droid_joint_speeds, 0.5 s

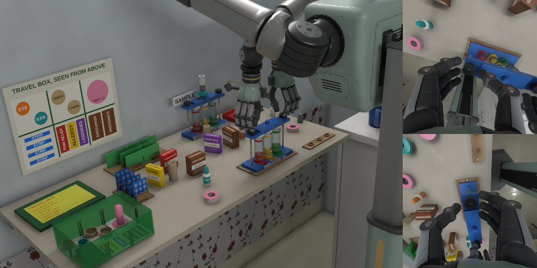R joints 103 25 -112 123 -69 5 8, 391 -88 1074, -7 1 -100, -100 5 7, 35, tips 0 -26 145, 23 24 147, 0 26 146, -23 24 147. L joints 115 14 -124 124 -58 7 -64, 389 77 1075, -1 6 -100, 20 -98 -6, 34, tips 0 26 144, 23 -24 146, 0 -26 147, -23 -24 146. Torso joints 901. Base. Camera -643 1193 1759, 68 -59 -42, -68 -73 -6

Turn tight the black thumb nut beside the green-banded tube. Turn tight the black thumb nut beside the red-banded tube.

[0.15, -0.18, -0.15, 0.03, 0.07, -0.01, -2.05, 0.73, 0.000, 0.000, 0.000, 0.000, 0.000, 0.000, 0.000, 0.000, 0.000, 0.000, 0.000, 0.000, -0.19, 0.21, 0.17, -0.05, -0.14, 0.02, 2.03, 0.73, 0.000, 0.000, 0.000, 0.000, 0.000, 0.000, 0.000, 0.002, 0.001, 0.000, 0.000, 0.000, 0.000, 0.000, 0.000, 0.000]
